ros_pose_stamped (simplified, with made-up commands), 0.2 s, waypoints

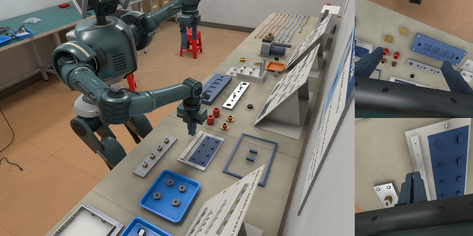R 461 -105 55, 0 1 -100, 99 -14 0, 3. L 345 172 322, 0 0 -100, 0 100 0, 110. Base. Camera 740 -846 725, -33 73 -60, 92 40 -3
right_pose: {position: {x: 0.4609, y: -0.1048, z: 0.0547}, orientation: {x: -0.753, y: -0.658, z: -0.002, w: 0.003}}
right_gripper: {position: 0.0026}
left_pose: {position: {x: 0.3446, y: 0.1723, z: 0.3215}, orientation: {x: 0.001, y: -1.000, z: 0.001, w: 0.000}}
left_gripper: {position: 0.1100}
base: {forward: 0.0000, left: 0.0000, turn_left: 0.000}

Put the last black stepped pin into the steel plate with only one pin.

right_pose: {position: {x: 0.4384, y: -0.1483, z: 0.0577}, orientation: {x: -0.749, y: -0.662, z: 0.001, w: 0.005}}
right_gripper: {position: 0.0050}
left_pose: {position: {x: 0.3444, y: 0.1714, z: 0.3214}, orientation: {x: 0.001, y: -1.000, z: 0.001, w: 0.000}}
base: {forward: 0.0005, left: -0.0005, turn_left: 0.000}
